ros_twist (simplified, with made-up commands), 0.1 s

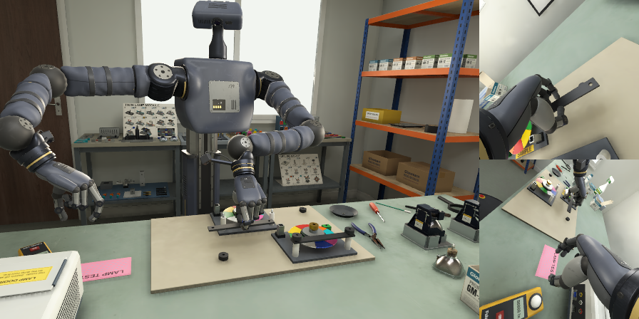R 400 -507 134, 0 0 -100, 34 94 0, 50, tips 15 15 124, 24 81 126, 6 80 126, -10 40 66, -21 39 59. L 516 -127 76, 1 -1 -100, -98 21 -1, 9, tips 18 -30 107, 19 -62 108, 6 -45 62, -10 -42 56, -22 -42 51. Base. Camera 1148 -489 444, -85 47 -24, 47 88 3

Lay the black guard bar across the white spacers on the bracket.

right_twist: {linear: {x: 0.000, y: 0.000, z: 0.000}, angular: {x: 0.00, y: 0.00, z: 0.00}}
right_gripper: {position: 0.041}
right_thumb: {thumb_x: 0.000, thumb_y: 0.000, thumb_z: 0.000}
right_index: {index_x: 0.000, index_y: 0.000, index_z: 0.000}
right_middle: {middle_x: 0.000, middle_y: 0.014, middle_z: -0.005}
right_ring: {ring_x: 0.000, ring_y: 0.000, ring_z: 0.000}
right_little: {little_x: 0.000, little_y: 0.000, little_z: 0.000}
left_twist: {linear: {x: -0.198, y: 0.151, z: 0.000}, angular: {x: 0.00, y: 0.00, z: 0.00}}
left_gripper: {position: 0.000}
left_thumb: {thumb_x: 0.000, thumb_y: 0.000, thumb_z: 0.000}
left_index: {index_x: 0.000, index_y: 0.000, index_z: 0.000}
left_middle: {middle_x: 0.000, middle_y: 0.000, middle_z: 0.000}
left_ring: {ring_x: 0.000, ring_y: 0.000, ring_z: 0.000}
left_little: {little_x: 0.000, little_y: 0.000, little_z: 0.000}
cmd_vel: {linear: {x: 0.000, y: 0.000}, angular: {z: 0.00}}
